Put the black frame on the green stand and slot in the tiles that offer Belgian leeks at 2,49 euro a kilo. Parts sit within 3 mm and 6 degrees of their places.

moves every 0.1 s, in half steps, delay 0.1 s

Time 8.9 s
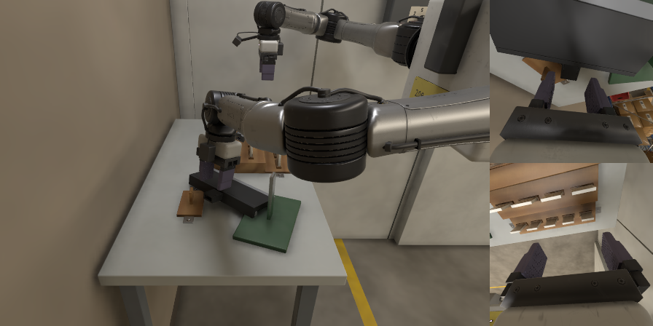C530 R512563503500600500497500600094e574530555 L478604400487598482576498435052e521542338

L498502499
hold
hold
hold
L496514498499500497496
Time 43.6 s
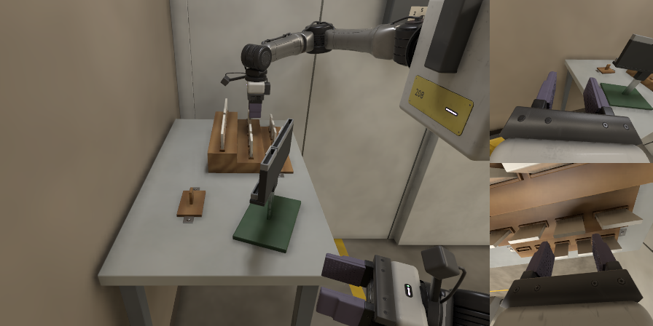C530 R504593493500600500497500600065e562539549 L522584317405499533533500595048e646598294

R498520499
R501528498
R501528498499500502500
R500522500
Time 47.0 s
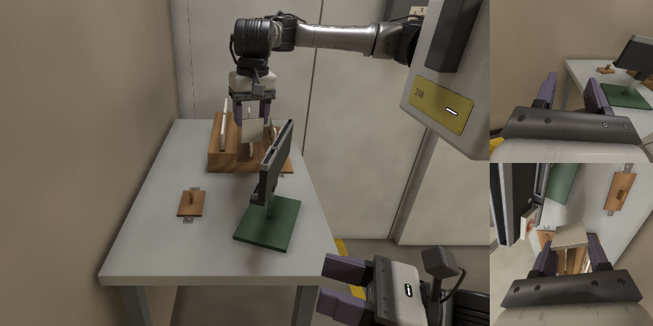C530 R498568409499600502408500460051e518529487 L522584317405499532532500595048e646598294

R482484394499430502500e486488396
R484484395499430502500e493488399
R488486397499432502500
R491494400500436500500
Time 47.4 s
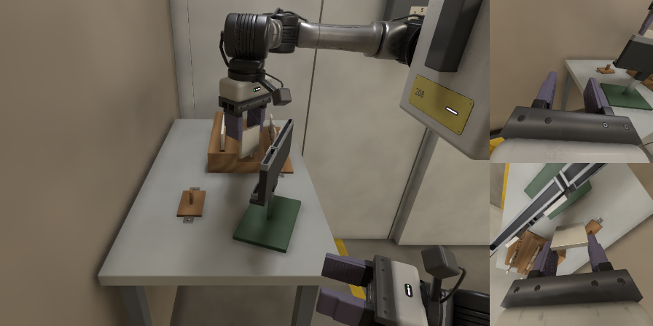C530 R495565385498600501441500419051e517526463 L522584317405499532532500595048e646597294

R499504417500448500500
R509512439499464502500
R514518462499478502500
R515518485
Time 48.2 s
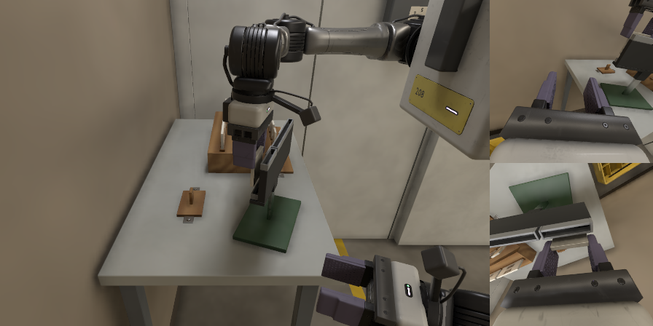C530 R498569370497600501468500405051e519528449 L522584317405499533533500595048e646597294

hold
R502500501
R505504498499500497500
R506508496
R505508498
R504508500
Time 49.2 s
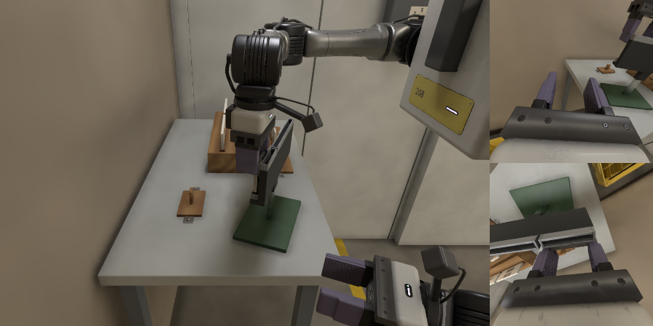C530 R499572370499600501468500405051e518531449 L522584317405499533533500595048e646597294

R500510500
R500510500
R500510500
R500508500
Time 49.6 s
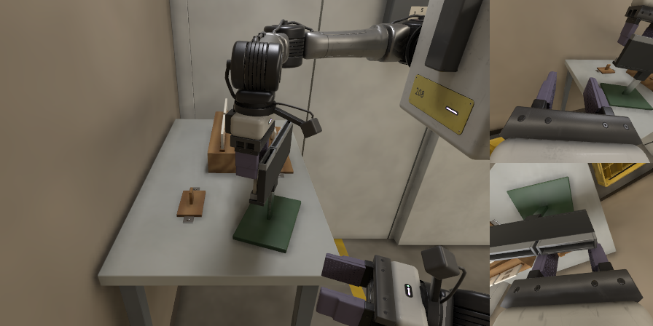C530 R499574370499600500468500405051e519532449 L522584317405499533533500595048e646597294

hold
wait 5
R500500500500500500511
hold
hold
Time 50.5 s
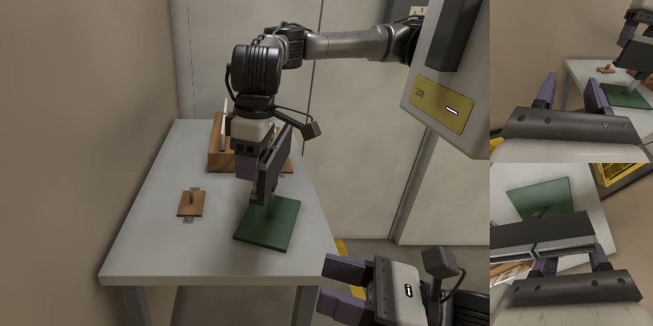C530 R499575370499600500468500405051e519532449 L522584317405499533533500595048e646597294

hold
hold
hold
R500488500
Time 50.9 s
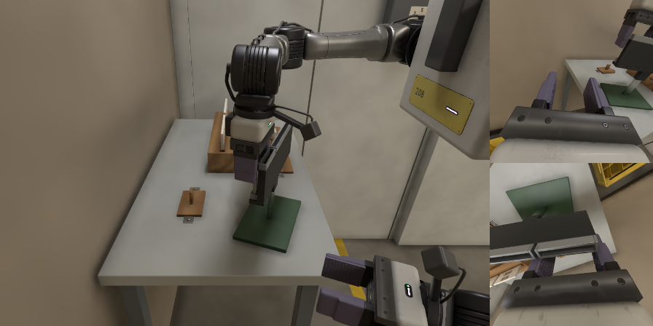C530 R499575370499600500468500405062e519532449 L522584317405499533533500595048e646597294

R500464500e502474501
R500454504500504500500e499468502
R499462513500508500500e498478510
R498478536500520500500e494492534
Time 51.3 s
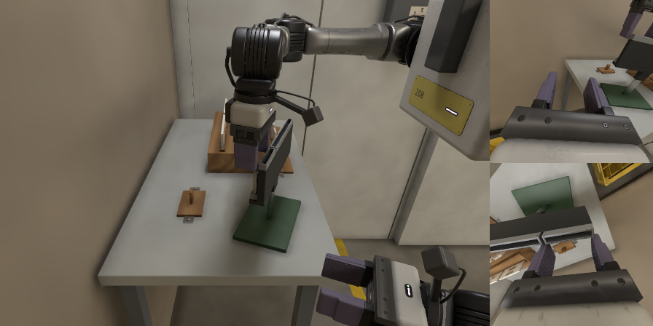C530 R499567371499600501466500406062e518527450 L522584317405499533533500595048e646597294

R497492566500536500500e491496570
R496506590500548500500
R497516603500556500500
R498522606499558497500
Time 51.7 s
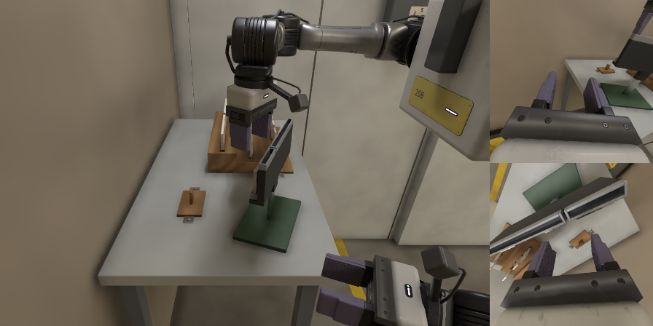C530 R498567389498600501436499423062e516528468 L522584317405499533533500595048e646598294

R500522607499560497500
R500522607500560500500e515510602
R502520607502560501500e520506600
R504518606501560498500e526510596
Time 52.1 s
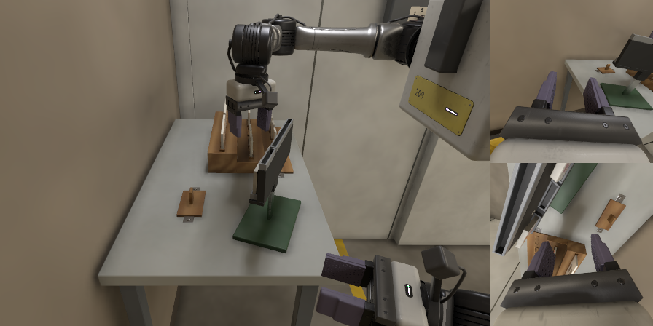C530 R498572413499600501409499459062e519531491 L522584317405499533533500595048e646598294

R505518605501560498500e532512597
R504518606500560500500e538508595
R504518606500560500500
R506516607500560500500
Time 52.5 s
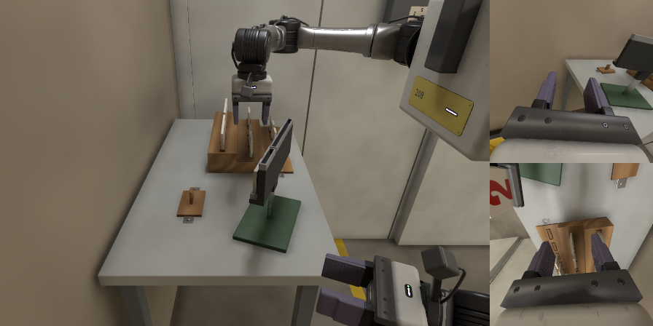C530 R499576436499600500400499504062e527534513 L522585317405499533533500595048e646598294

R506516607500560500500
R505518605501560498500
R504518606501562498500
R504516606500560500500
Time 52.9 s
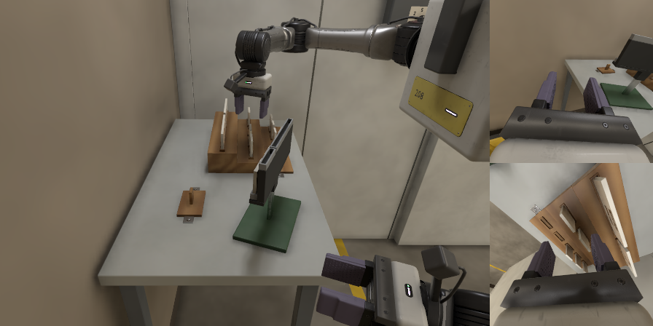C530 R500580460500600501413500549062e540536531 L522584317405499533533500595048e646598294

R504514606500560500500e567498566
R502516606500560500500e568498560
R502516607500558500500e567496553
R502516607500558500500
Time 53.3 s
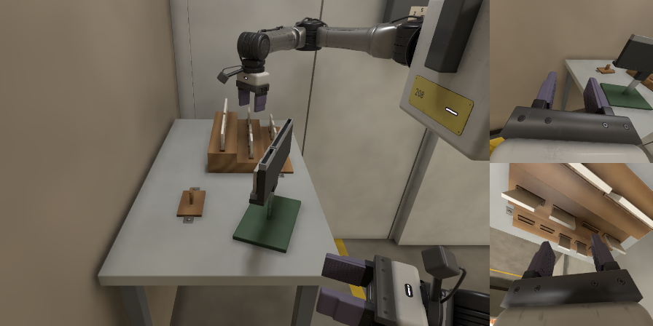C530 R501583483500600500444500583062e555536544 L522584317405499533533500595048e646598294

R502514607500560500500
R499518602500556500500
R500520591500550500500
R499522574500540500500
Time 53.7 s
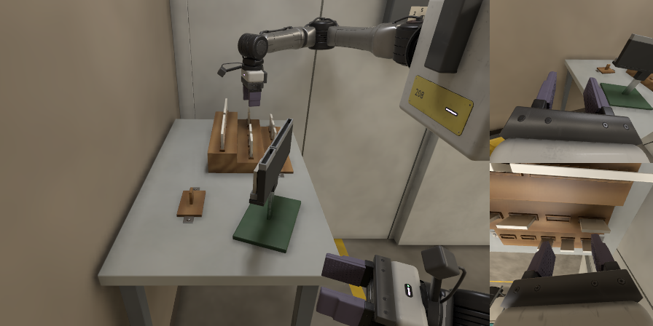C530 R501587506500600500483500599062e568536552 L522584317405499533533500595048e646598294

R499526552502528501500
R501526529502516501500
R500524511
R500516500
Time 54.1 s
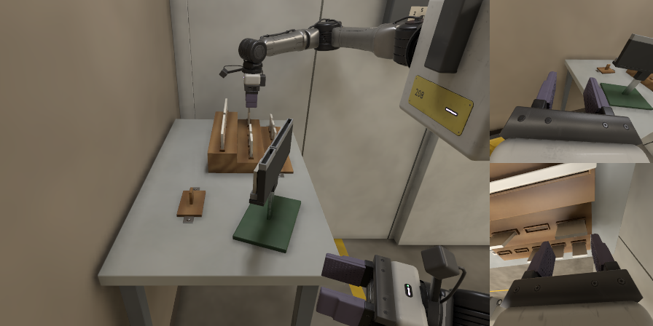C530 R501593513500600500497500600062e571538554 L522584317405499533533500595048e646598294

R501506498500500500500
R500502500
hold
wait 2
R501510498500500500509
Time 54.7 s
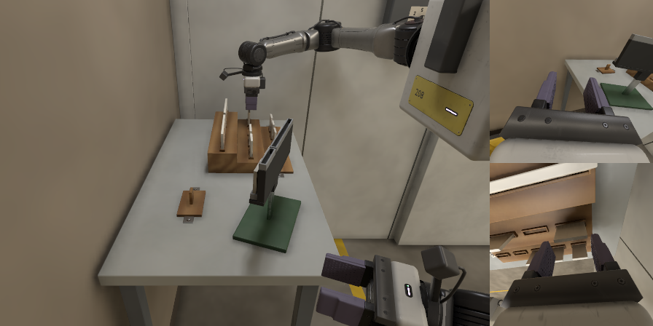C530 R501594513500600500497500600062e571538554 L522584317405499533533500595048e646598294

R501520498
R500528500
R500530500
R500522500
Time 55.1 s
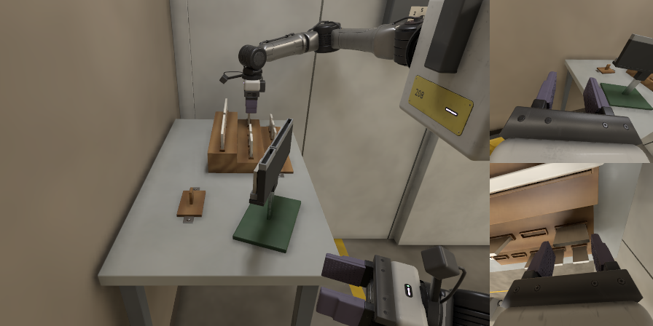C530 R501598513500600500497500600065e571540553 L522584317405499533533500595048e646598294

R500514500
hold
R500502500
hold
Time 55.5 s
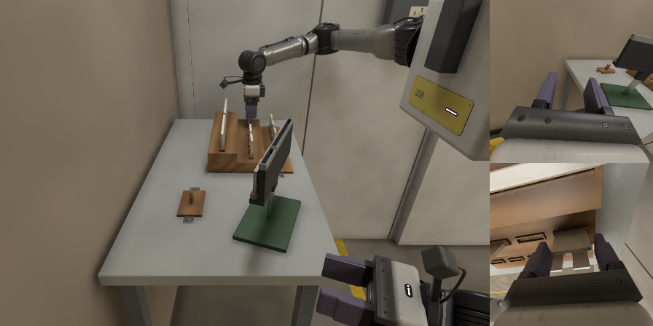C530 R501601513500600500497500600071e570540553 L522584317405499533533500595048e646598294

hold
R500500500500500500460
R500500500500500500460
R500500500500500500460
hold
R500500500500500500460
R500500500500500500490
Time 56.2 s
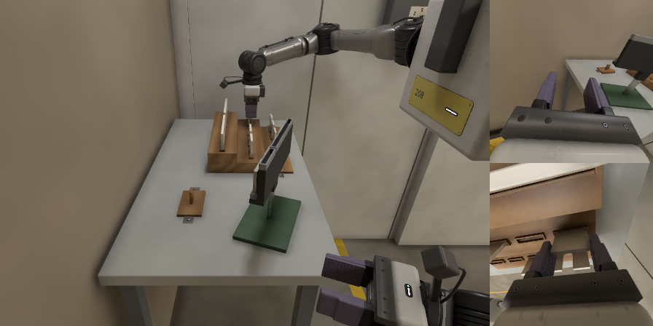C530 R501601513500600500497500600057e570540553 L522584317405499533533500595048e646598294

R500490500500500500490
R500472500500500500490
R500456491500494500500e499480502
R500446474500486500500
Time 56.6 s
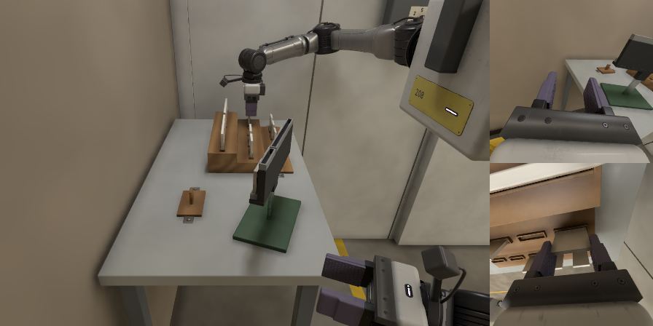C530 R501597513500600500497500600057e570538553 L522584317405499533533500595048e646598294

R499446447500472500500
R498452419500458500500
R499460402500448500500
R499468397501444498500
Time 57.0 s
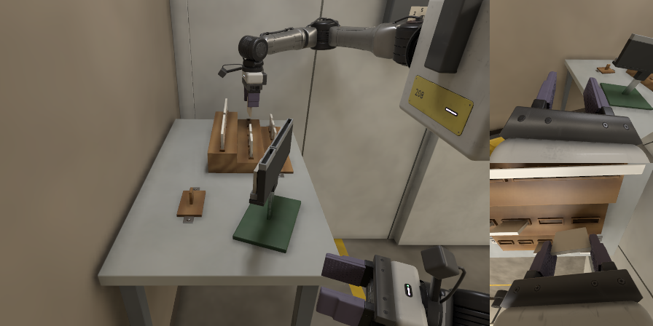C530 R501586499499600500472500596057e563536549 L522584317405499533533500595048e646598294

R500470395501444498500
R500470395500442500500e435488454
R500470395500442500500
R500468395500442500500
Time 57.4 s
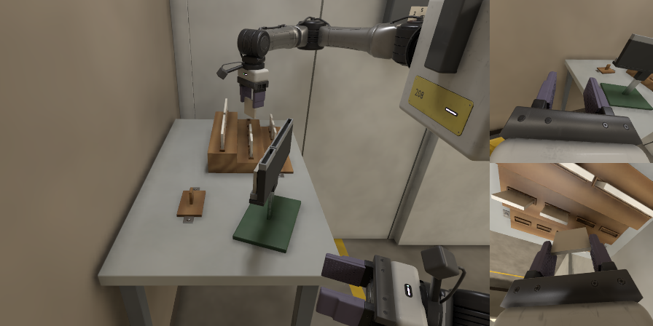C530 R501579476500600501434499575057e548534539 L522584317405499533533500595048e646598294

R500468395500442500500
R501468396500442500500
R500468395500442500500
R499466397500442500500e442478423
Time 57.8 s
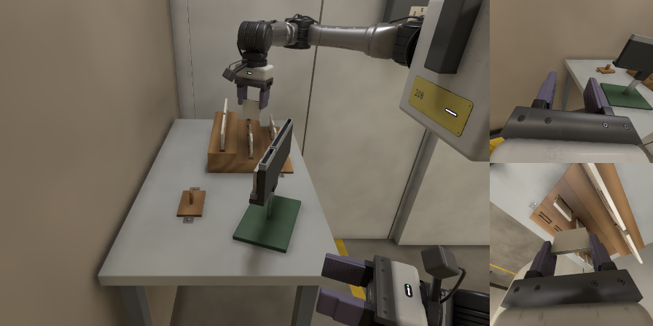C530 R501572453499600501408499538057e534532524 L522584317405499532532500595048e646598294

R499466397500442500500e448476419
R501466398500442500500e452478414
R501468396500442500500
R501468396500442500500
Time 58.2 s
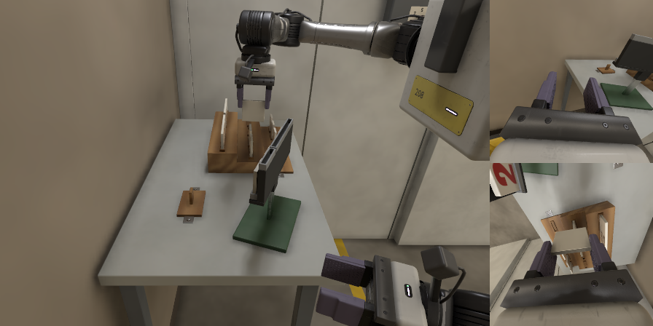C530 R501565430499600502400499495057e524527505 L522584317405499532532500595048e646598294

R501468396500442500500
R503468397500442500500
R506468396500442500500
R506470396500442500500e486476400
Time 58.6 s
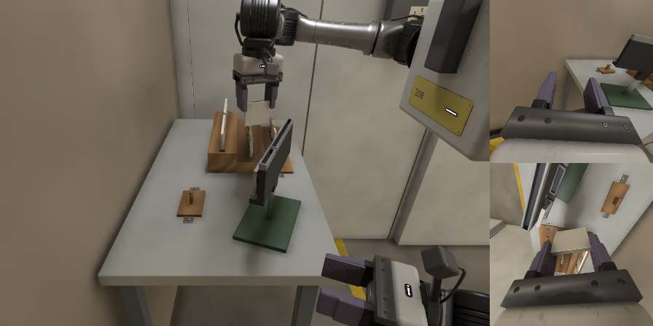C530 R502557407499600502412500452057e518523483 L522584317405499532532500595048e646598294

R506472396500444500500e494474404
R508472397499444502500
R509474399499446502500
R510480406500450500500
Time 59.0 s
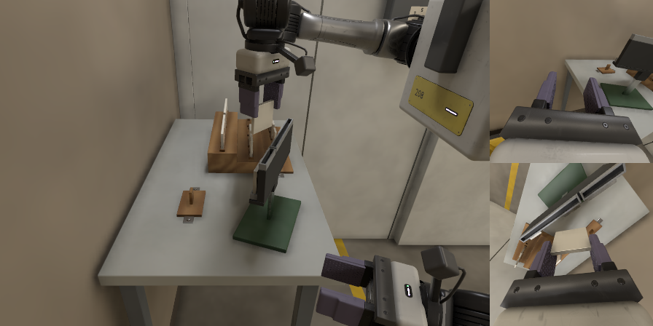C530 R504551384498600501441500419057e518519460 L522584317405499532532500595048e646598294

R507490423500458500500
R505502443499468502500
R502512466497480501500
R502518486
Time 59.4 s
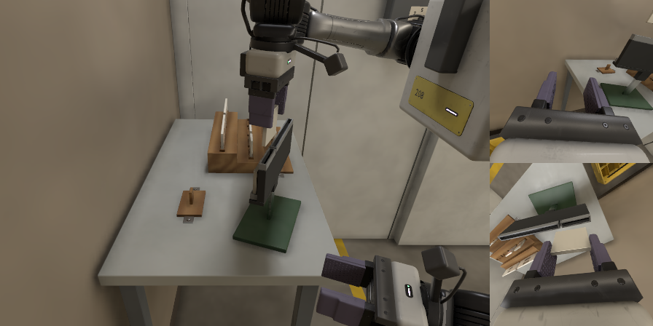C530 R505550369497600501467500406057e520519447 L522584317405499532532500595048e646598294

R501514498
R499506502500500500500
hold
hold
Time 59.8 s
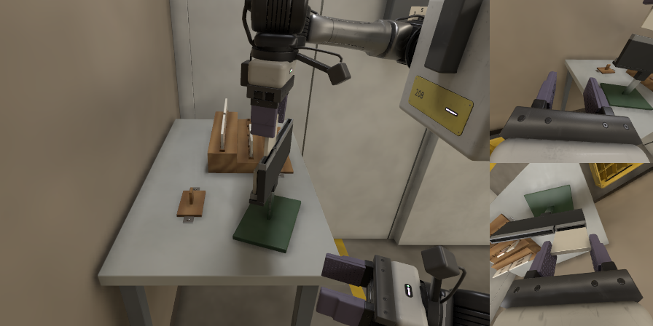C530 R505552368498600500468499405057e520520447 L522584317405499533533500595048e646598294

hold
R500502500
R497506501501502498500
R496510500
R496510500501500498500
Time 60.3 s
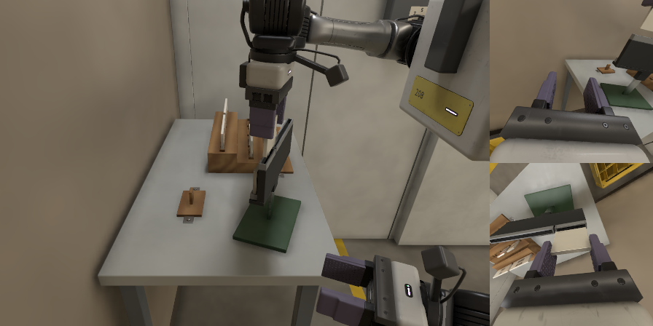C530 R505553368499600501467500405057e519521447 L522584317405499533533500595048e646598294

R497510501501500498500
R499510502
R500512500
R500512500
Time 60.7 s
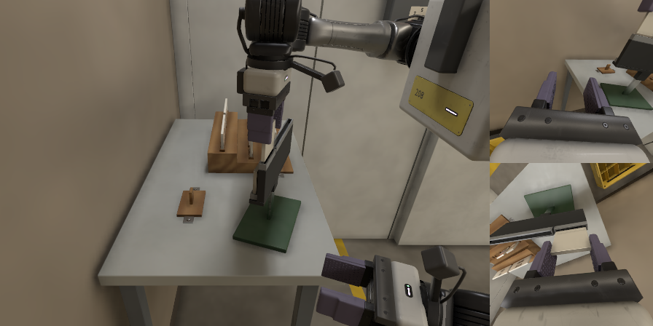C530 R504556368499600501467501405057e519522447 L522584317405499533533500595048e646598294

R500510500
R500510500
R500510500
R500510500
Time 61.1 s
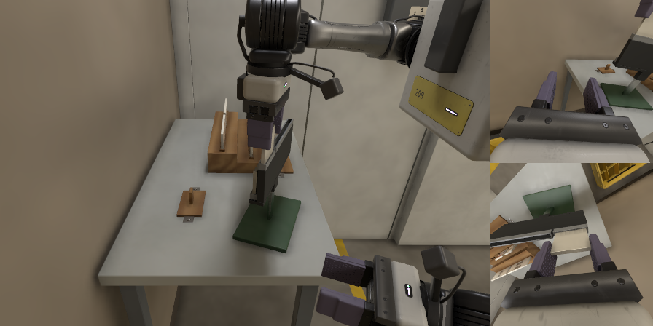C530 R504558368499600501467501405057e519523447 L522584317405499533533500595048e646598294

R500506500
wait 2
R500502500500500500510
R500502500500500500505
hold
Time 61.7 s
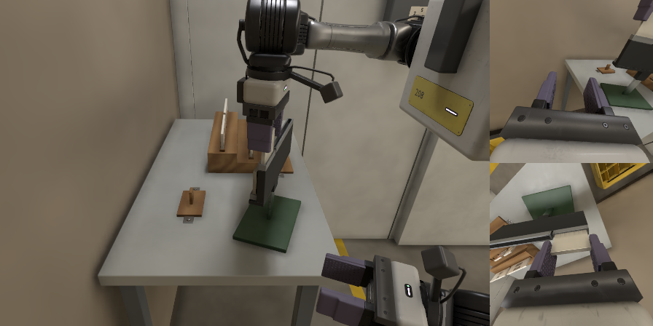C530 R504559368499600501467500405057e519524447 L522584317405499533533500595048e646598294

hold
R500486500e501486498
R500464500e503472499
R499454506500502500500
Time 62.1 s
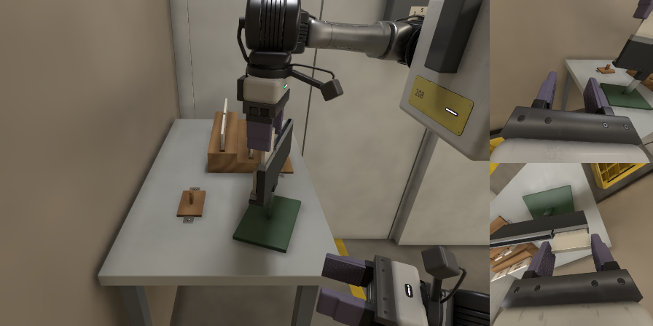C530 R504556368500600501467500405062e519521447 L522584317405499533533500595048e646597294

R500460515500508500500
R502472536500520500500
R502486566500536500500
R502502590500548500500
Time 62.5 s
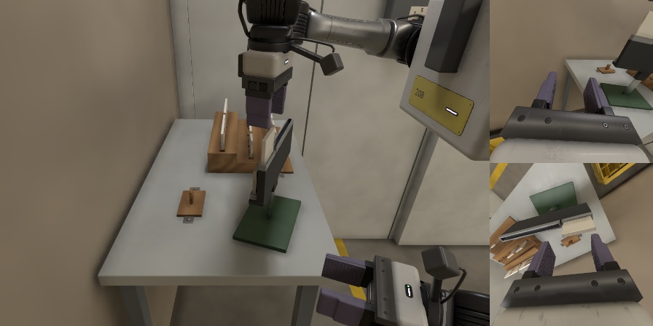C530 R505549376499600501453500412062e518518455 L522584317405499533533500595048e646597294

R502516601501554498500e492510603
R506524603501558498500e498514606
R508530603500558500500e504518606
R510534602500556500500e510520602
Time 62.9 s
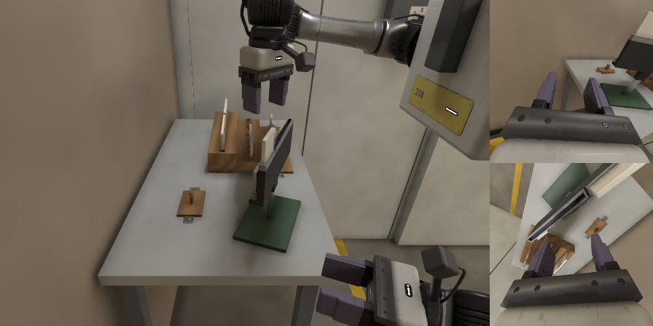C530 R505554399499600500421500439062e517521478 L522584317405499533533500595048e646597294

R512536603501556498500e518520606
R513536601501556498500
R514538600501556498500
R514538600500556500500
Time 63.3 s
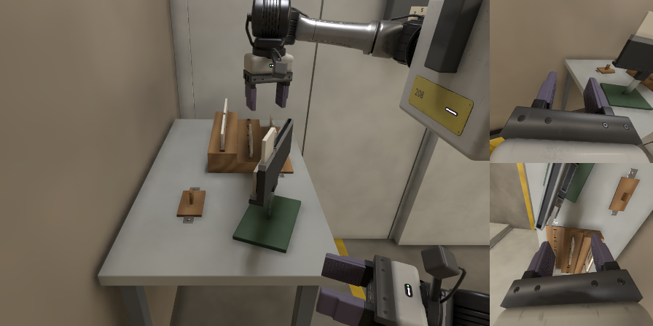C530 R508562421500600500403500478062e522526501 L522584317405499533533500595048e646597294

R515540600500554500500
R518540599500554500500
R519540597501554498500
R517540597501554498500
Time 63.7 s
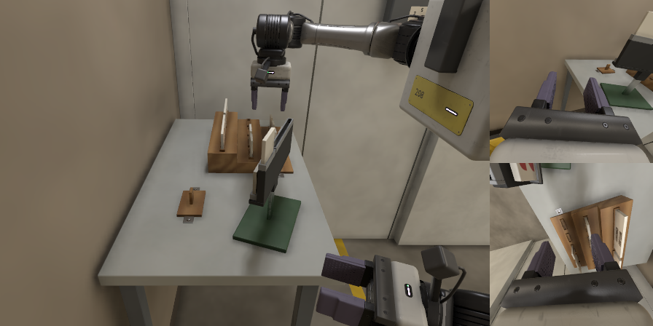C530 R512570443500600500402500519062e533532522 L522584317405499533533500595048e646597294

R516540599500554500500e568512584
R518536599502554501500
R518536599503554499500
R518536599500554500500
